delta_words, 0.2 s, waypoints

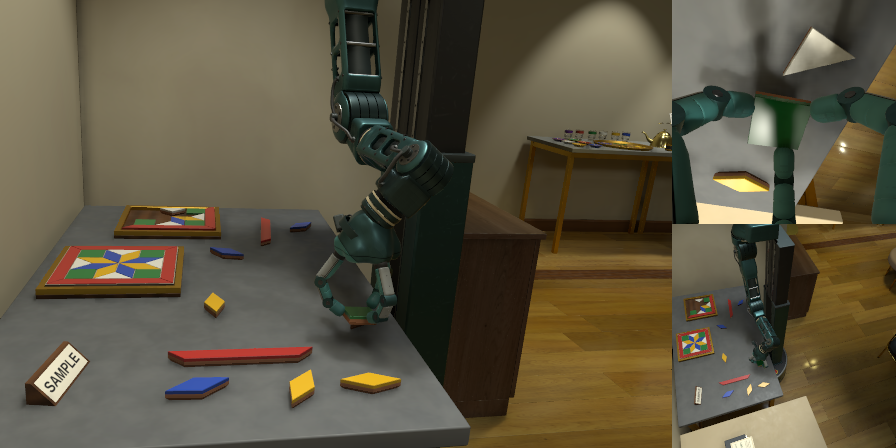R 67 377 859, 0 100 0, 100 0 -4, 48, tips 0 -34 144, 27 16 139, -27 16 139. Base. Camera 419, 2 27 96, 100 -7 0

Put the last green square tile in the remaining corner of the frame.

R left 34 up 6 away 34 cw 3 close 15t500506498i492495496m508495496 B500500500
